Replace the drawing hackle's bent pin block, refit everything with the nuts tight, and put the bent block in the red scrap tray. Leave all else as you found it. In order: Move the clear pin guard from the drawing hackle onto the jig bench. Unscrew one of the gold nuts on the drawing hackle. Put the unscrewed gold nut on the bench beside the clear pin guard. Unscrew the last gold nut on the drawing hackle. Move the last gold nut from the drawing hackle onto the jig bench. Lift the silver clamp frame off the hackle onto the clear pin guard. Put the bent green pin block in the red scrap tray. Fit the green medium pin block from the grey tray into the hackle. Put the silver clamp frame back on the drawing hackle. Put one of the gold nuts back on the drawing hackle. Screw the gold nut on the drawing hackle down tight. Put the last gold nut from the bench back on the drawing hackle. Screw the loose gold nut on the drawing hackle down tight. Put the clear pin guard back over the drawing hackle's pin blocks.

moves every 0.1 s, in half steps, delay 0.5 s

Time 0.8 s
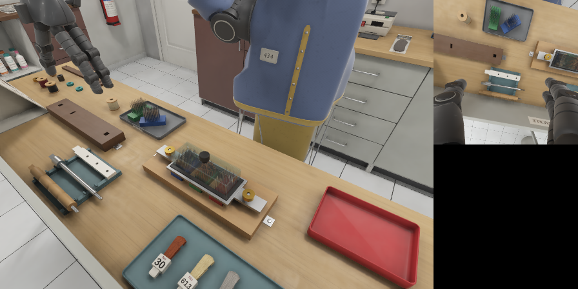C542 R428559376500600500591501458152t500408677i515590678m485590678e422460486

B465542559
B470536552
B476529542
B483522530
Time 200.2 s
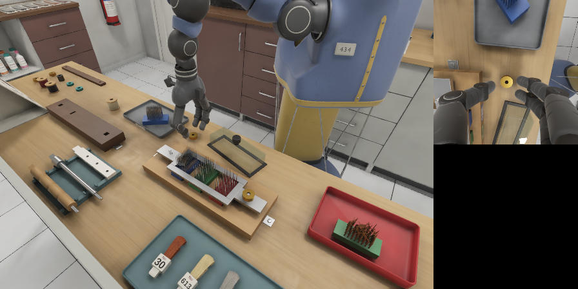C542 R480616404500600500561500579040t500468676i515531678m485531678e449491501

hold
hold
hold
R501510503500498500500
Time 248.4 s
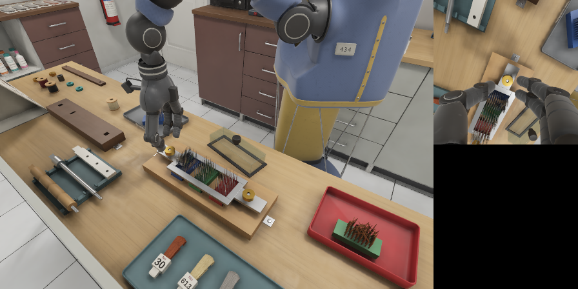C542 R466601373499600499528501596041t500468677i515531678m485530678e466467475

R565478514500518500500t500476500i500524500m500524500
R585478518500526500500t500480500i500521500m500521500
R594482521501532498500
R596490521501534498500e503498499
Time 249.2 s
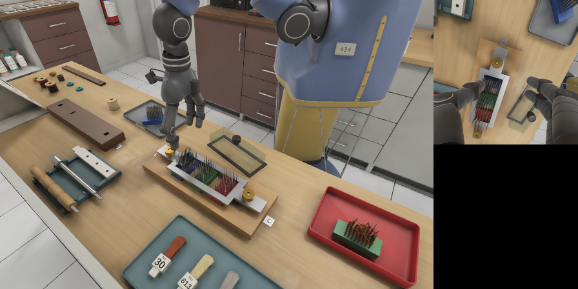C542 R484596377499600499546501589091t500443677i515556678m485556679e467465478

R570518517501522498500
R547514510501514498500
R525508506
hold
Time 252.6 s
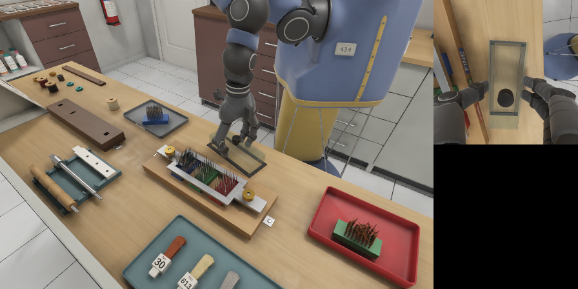C542 R514618384500600500575500566059t500459676i515540678m485540678e465472462

R502480501500498500500
R502462501
R502440501500496500500
R500420500500492500500
R495408490500490500500
R484408476500490500500
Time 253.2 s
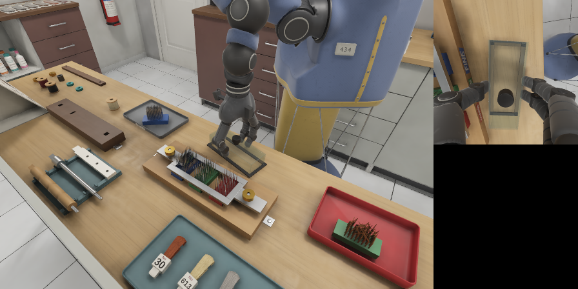C542 R514615384500600500575500566058t500459676i515540678m485540678e465471463

R468428455500490500500
R453452435502490501500e493512475
R445478427502488501500e483526453
R442498423500488500500
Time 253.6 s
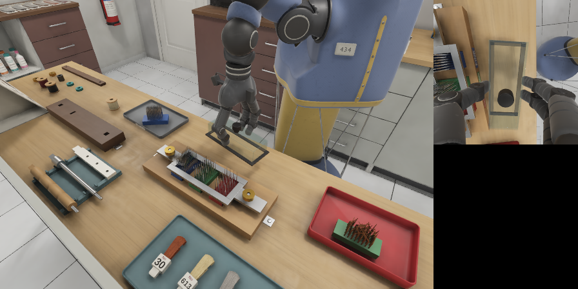C542 R512598382500600500571500571058t500459676i515540678m485540678e469465472

R447506427499490502500
R453508435497492503500
R468516455
R482522476497498501500
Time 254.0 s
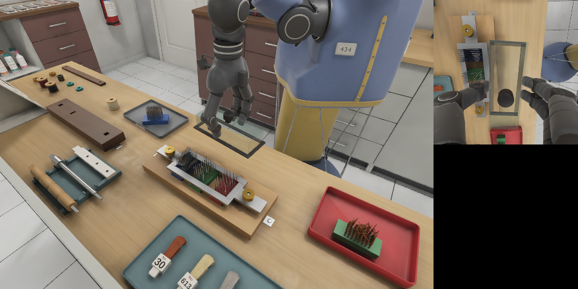C542 R502590368501600501564498576058t500459676i515540678m485540678e470464468

R492514491
hold
hold
hold
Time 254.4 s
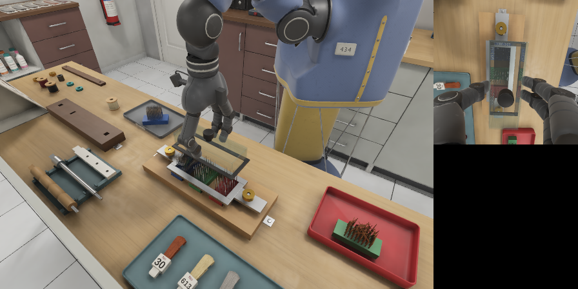C542 R493593356501600501561499579058t500459676i515540678m485540678e471465457

R503508503
R501522503
R501528503
R502528501
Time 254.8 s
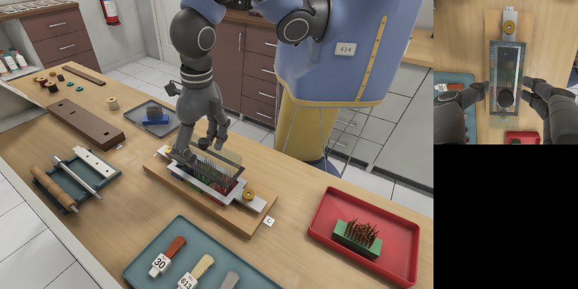C542 R492595354500600500560499580058t500459676i515540678m485540678e471466456

R503526503
R503524503
R503520503
R503514503
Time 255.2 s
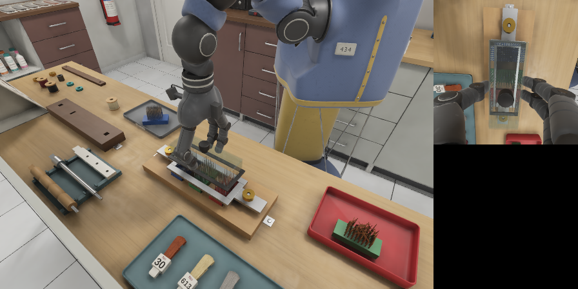C542 R492600354500600500560500580058t500459676i515540678m485540678e470468454

R501506503
hold
hold
R502500501t500508499i500494499m500494499
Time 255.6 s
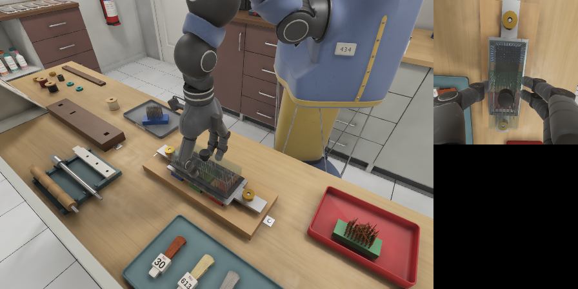C542 R492606355500600500560500580058t500459676i515540678m485540678e468471452

Rt500503500i500498500m500498500
Rt500499500i500501500m500501500
R501496503t500498500i500502500m500502500
R501482503t500497500i500503500m500503500
R503464503t500496500i500504500m500504500
R501438503t500488500i500512500m500511500
R498418506t500484500i500516500m500516500
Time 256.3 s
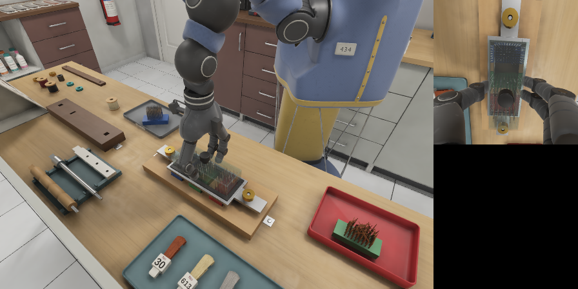C542 R492607354500600500560500580060t500458677i515540678m485541678e468471451

R493412508t500487500m500513500
R489416509
R489434509e502492521
R493456508e484514512
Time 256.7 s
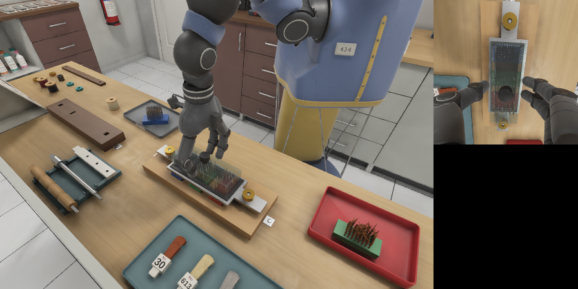C542 R492597355500600500560500580076t500450677i515548678m485548678e469468455

R496480505e485518502
R502492501e495508494
Re498504493
hold
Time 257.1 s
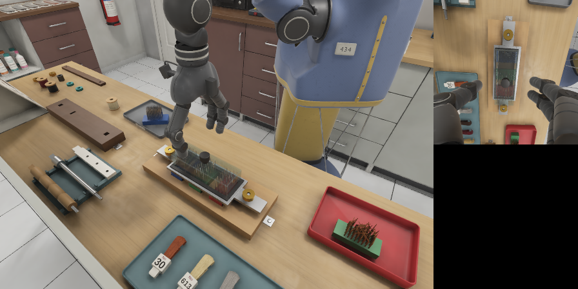C542 R490582357500600500560500580095t500440677i515558678m485558678e472463462

hold
hold
hold
hold
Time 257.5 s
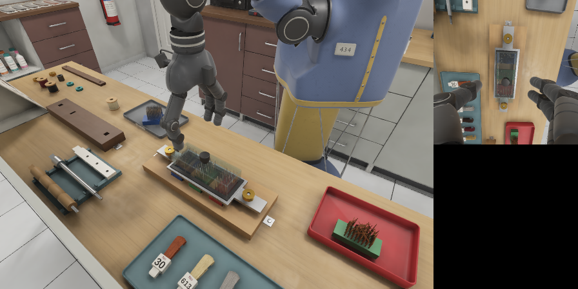C542 R489580357500600500560500580096t500440677i515558678m485558678e471464463

hold
hold
R501496503
hold
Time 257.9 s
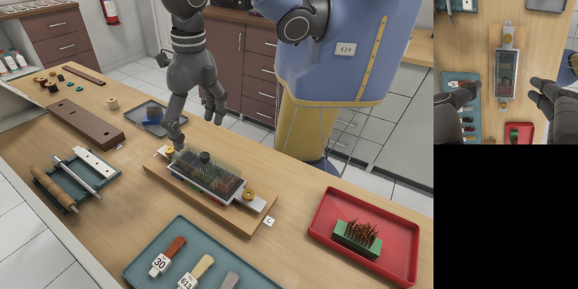C542 R489580357500600500560500580096t500440677i515558678m485558678e471464463

hold
hold
hold
hold
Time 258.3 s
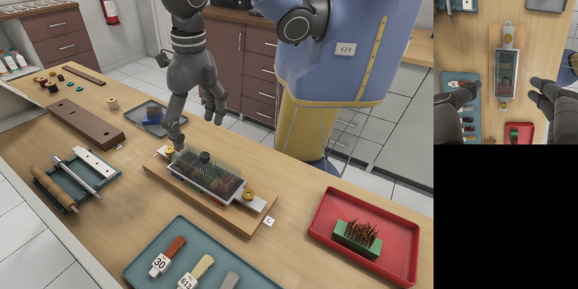C542 R489580357500600500560500580096t500440677i515558678m485558678e471464463

done
